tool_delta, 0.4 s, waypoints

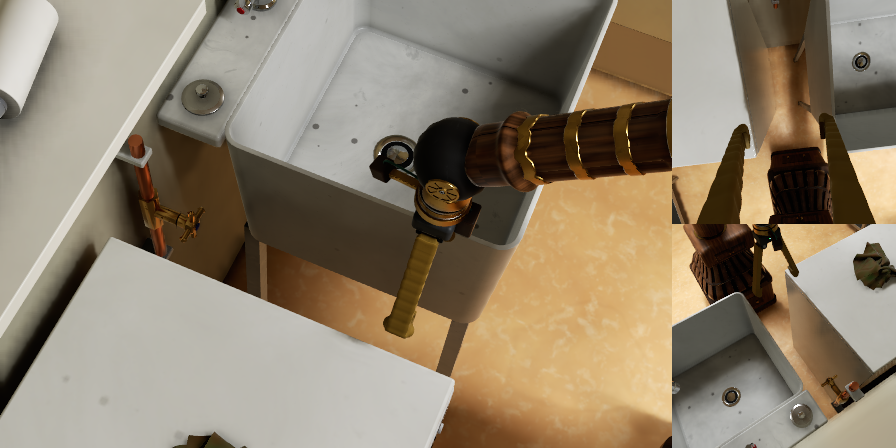R 160 1405 679, -3 100 1, 39 0 92, 140. Camera 2328, 3 88 48, 100 -3 0

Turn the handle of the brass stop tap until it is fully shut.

R566510500499528490460
